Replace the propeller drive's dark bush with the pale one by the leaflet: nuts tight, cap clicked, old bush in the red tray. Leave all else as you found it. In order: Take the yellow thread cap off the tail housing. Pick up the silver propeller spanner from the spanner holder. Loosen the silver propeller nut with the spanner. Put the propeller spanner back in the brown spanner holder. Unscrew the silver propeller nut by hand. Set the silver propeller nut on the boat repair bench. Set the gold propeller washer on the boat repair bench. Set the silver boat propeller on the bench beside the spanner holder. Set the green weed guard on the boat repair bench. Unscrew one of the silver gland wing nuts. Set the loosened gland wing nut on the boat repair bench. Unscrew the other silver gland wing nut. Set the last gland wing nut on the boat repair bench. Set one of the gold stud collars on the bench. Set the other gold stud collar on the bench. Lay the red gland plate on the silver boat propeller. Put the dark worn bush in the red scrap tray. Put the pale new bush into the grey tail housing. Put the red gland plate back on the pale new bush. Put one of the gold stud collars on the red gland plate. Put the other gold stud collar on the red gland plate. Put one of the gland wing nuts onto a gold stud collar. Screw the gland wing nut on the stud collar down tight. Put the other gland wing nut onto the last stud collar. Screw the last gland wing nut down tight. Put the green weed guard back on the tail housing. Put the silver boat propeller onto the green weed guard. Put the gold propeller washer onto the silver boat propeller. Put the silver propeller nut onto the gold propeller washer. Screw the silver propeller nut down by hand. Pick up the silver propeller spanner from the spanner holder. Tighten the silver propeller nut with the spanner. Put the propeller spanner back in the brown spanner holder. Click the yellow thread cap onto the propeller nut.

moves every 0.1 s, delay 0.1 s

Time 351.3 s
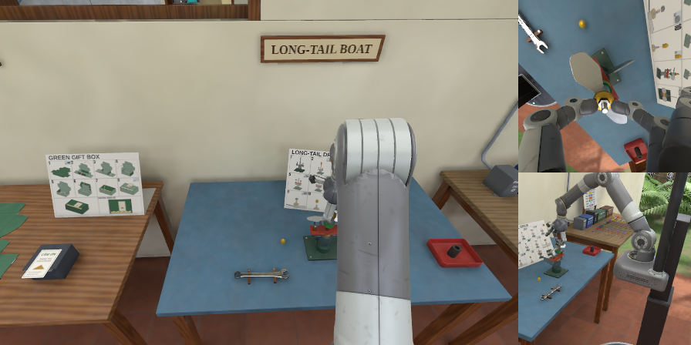C539 R569676410504600506542493591019t500478657i530624657m500520660r470623659e543552327

R500500500500449501500r500503497
R500500499500449500500
R499500499500450500500
R500500500500450501500
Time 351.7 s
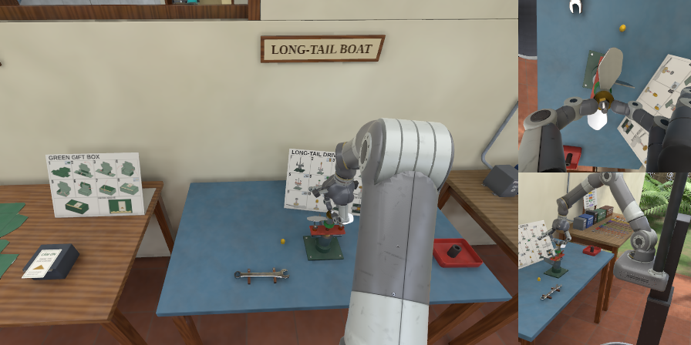C539 R569676409498600507465493593019t500478657i530624657m500520660r470623659e553551325

R501500500500449501500
R500500500500456500500
R499500500500476500500
R499500500500493500500
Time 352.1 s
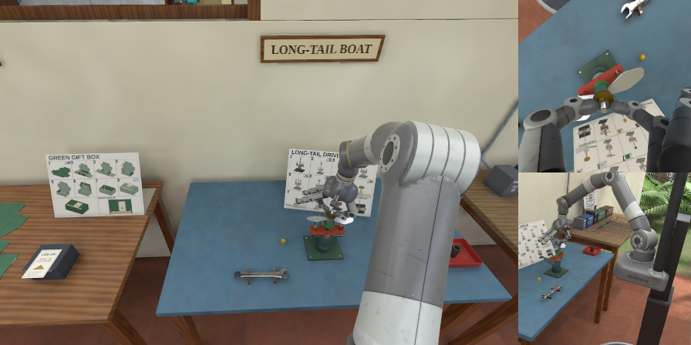C539 R568676409494600504414493550019t500478657i530624657m500520660r470622659e561553324

hold
hold
Rt500505500m500495500r500502498
hold
hold
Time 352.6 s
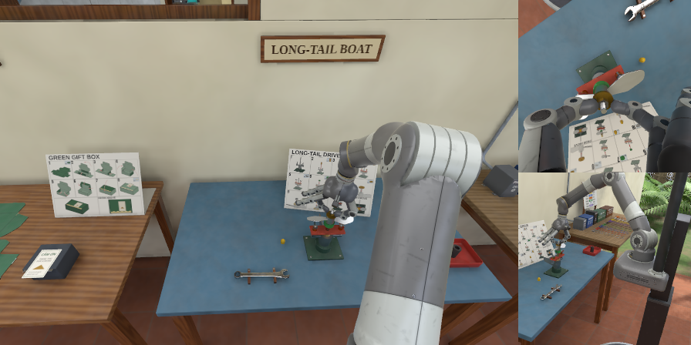C539 R569676409494600504413493548018t500478657i530624657m500519660r470622659e562553324

Rt500499500m500495500
Rt500498500m500495500
Rt500500499m500499499
Rt500503498i500498502m500497498r500501499
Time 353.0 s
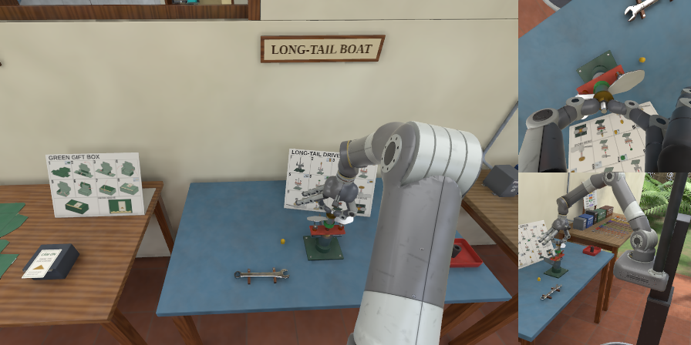C539 R569676409494600504413493548011t500479658i530624657m500514660r470621660e562553324

Rt500504498i500495504r500498501
R500500500500506500500t500505499i500494505r500497503
R500500500500526500500t500504499i500494505m500497499r500497502
R500501500500544500500i500493505r500499501
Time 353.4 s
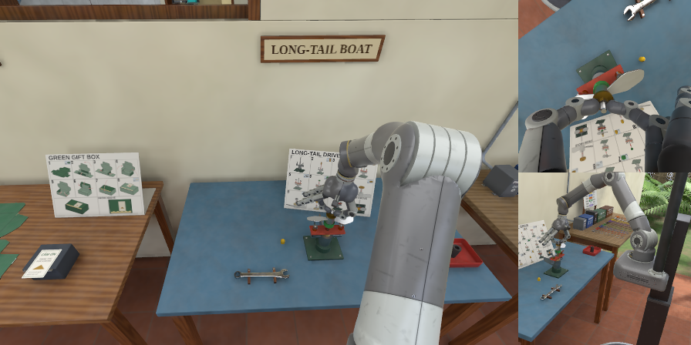C539 R569676409494600504413493549010t500480657i530621660m500514659r470618663e562553324

R500501500500551500500m500496498
R500501500500552500500r500496503
R500501500500552500500i500495503r500498501
R500501500500551500500
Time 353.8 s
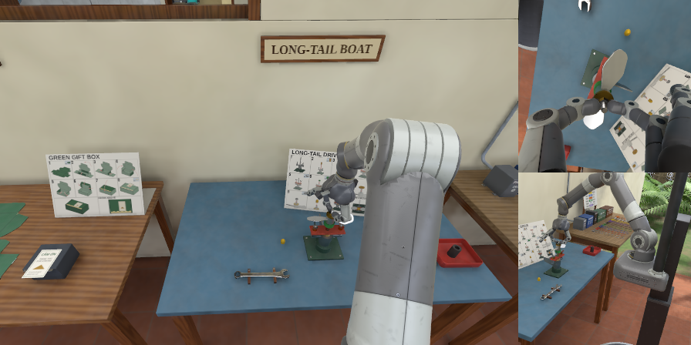C539 R569676410498600507471493595010t500481658i530613666m500514660r470616665e554551325

R500501499500551500500i500496503r500499500
R500501499500552500500r500496503
R500501499500552500500r500494504
R500501499499551500500
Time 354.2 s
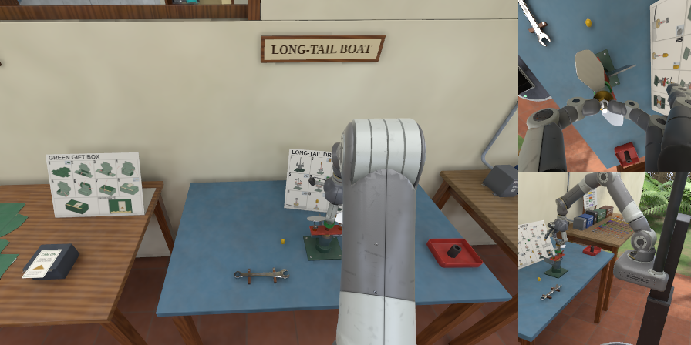C539 R569676410503600507539493592010t500481657i530609669m500515660r470613666e544552326

R500501499499552500500
R500501499500554500500i500499500m500494497r500498501
R500501498500554499500i500498501m500493497r500497502
R500501498500554499500t500503499i500496502r500495503
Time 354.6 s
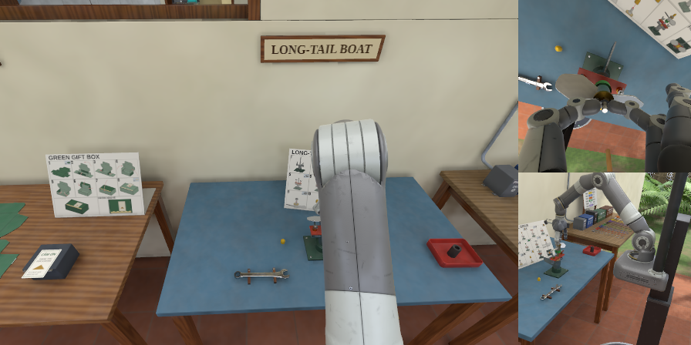C539 R569676409506600502597493525010t500482657i530608670m500515660r470608669e534555330

R499502499500554500500t500504498i500493504m500492496r500494503
R499502499500554500500i500492504r500494503
R499502499500554500500i500493504r500494503
R499502499500553500500i500494503r500494503
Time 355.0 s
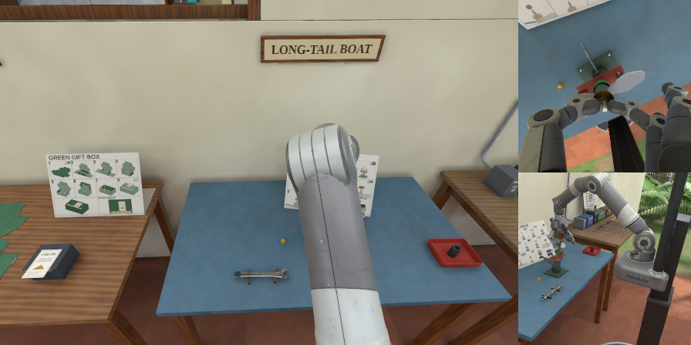C539 R569676409506600496583493445010t500482657i530602673m500515660r470602673e526561334

R499501499499537500500
R499501499499515500500
R499501499500503500500
hold
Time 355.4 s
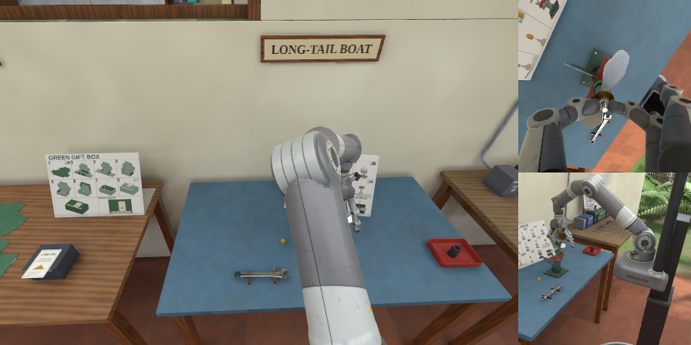C539 R569676409503600493542493410010t500482657i530596676m500515660r470596676e521565336

Ri500498501r500499501
Rt500502499i500499500m500497498r500499500
Rt500499500i500501500m500501500r500501500
R499500499t500498500i500501500m500502500r500501500
Rt500496500m500504500
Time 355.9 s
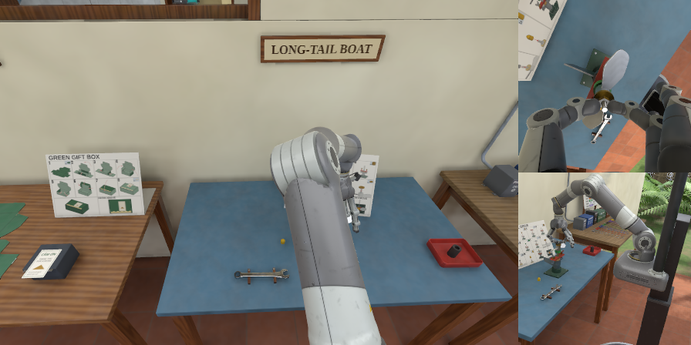C539 R569676409503600494542493410010t500481657i530596676m500515660r470596676e521565336

R501495499t500496500
R501490500t500498500i500513492m500504500r500513492
R497486499i500521487r500520488
R493485496i500520487r500520487
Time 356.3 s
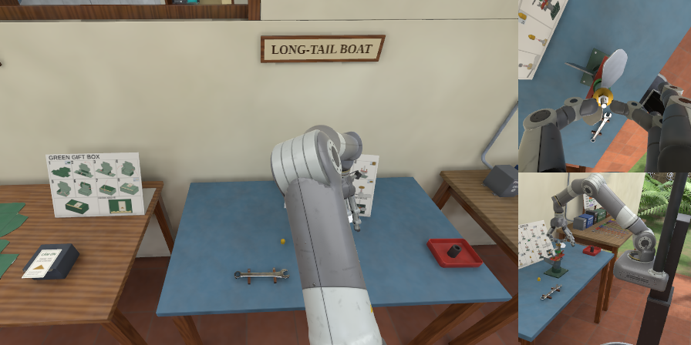C539 R569673409503600494542493410017t500478657i530598675m500518660r470599675e521564335

R490489495i500515489r500515489
R489494495i500510492
R493499497r500508493
Ri500505496
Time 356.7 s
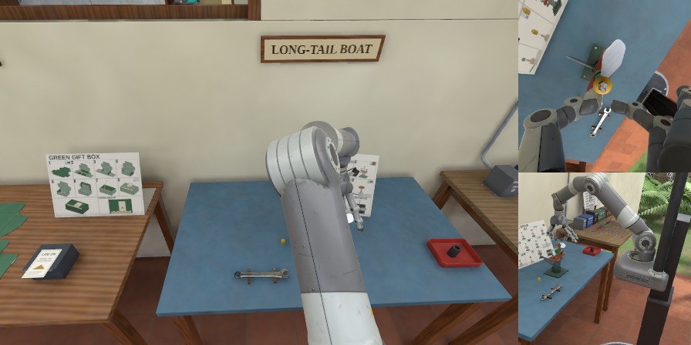C539 R565669407503600494542493410019t500478657i530621660m500520660r470617664e519560332

hold
hold
Rr500505496
Rt500496505i500497502m500505504r500502498
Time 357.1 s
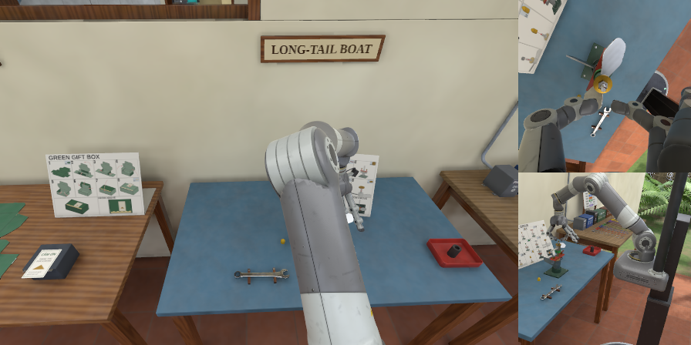C539 R565669407503600494542493410019t500478657i530625657m500520660r470621660e519560332

Rt500479516i500488509m500522515r500493505
Rt500453522i500477516m500548521r500481514
Rt500437514i500473517m500556515r500473517
Rt500450505i500476513m500548504r500475514
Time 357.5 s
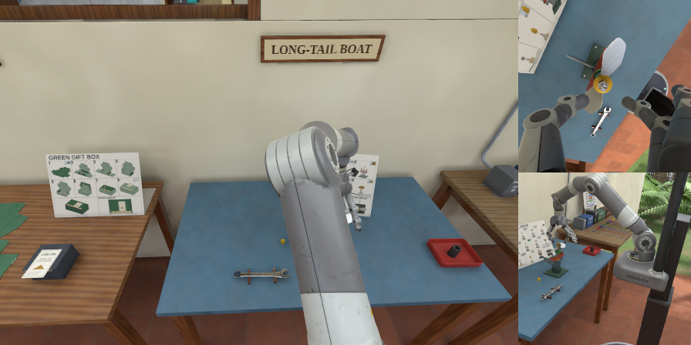C539 R565669407503600494542493410056t500461672i530614665m500541675r470616664e519560332

Rr500483508
Rt500485496i500493503m500513497
hold
Rt500498498i500497500m500500499r500497500
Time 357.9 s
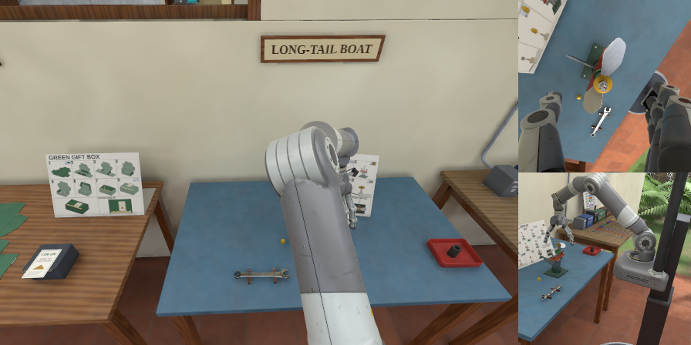C539 R565669407503600494542493410152t500410677i530591678m500589679r470591678e519560332

R499495499t500508499i500489500m500491499r500489500
R497489498t500511500i500487500m500488500r500488500
R490489495t500511500i500488500m500489500r500489500
R482494491t500509500i500488500m500489500r500489500
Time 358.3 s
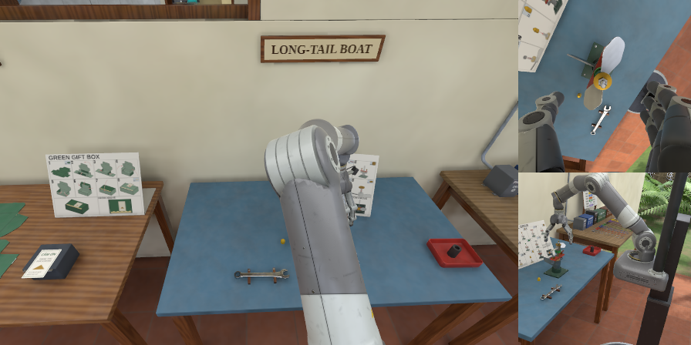C539 R564666406503600494542493410139t500417676i530579678m500579678r470580678e519559330

R472505487t500507500i500488500m500489500r500489500
R465516483t500506500i500488500m500489500r500489500
R462525481t500506499i500488500m500489500r500489500
R462529481500498500500t500507499i500488500m500489500r500489500
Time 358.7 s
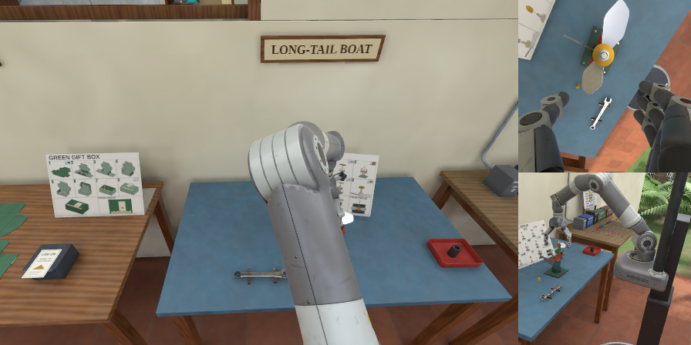C539 R551670400503600494542493410118t500426677i530565678m500567678r470567678e512556325

R465528483500487500500t500508499i500488500m500488500r500489500
R470524485500474500500t500509500i500488500m500488500r500489500
R475520488500467501500t500510500i500488500m500488500r500488500
R479517489500465501500t500510500i500488500m500488500r500488500
